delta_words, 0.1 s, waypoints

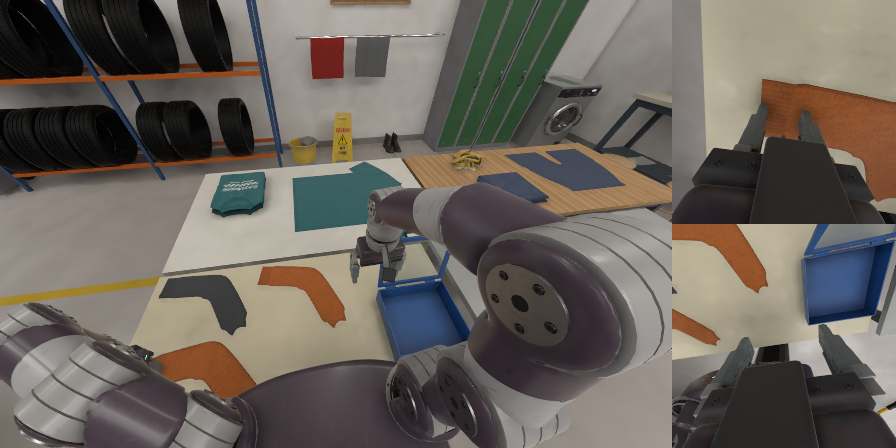R 97 489 310, 0 100 0, 98 0 18, 94. L -596 837 167, -1 100 0, 96 1 29, 46. Base. Camera 1652, 0 71 70, 100 0 0

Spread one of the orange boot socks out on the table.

R left 1 away 1 L right 7 down 4 away 2 tipaway 0 close 6 B501501500
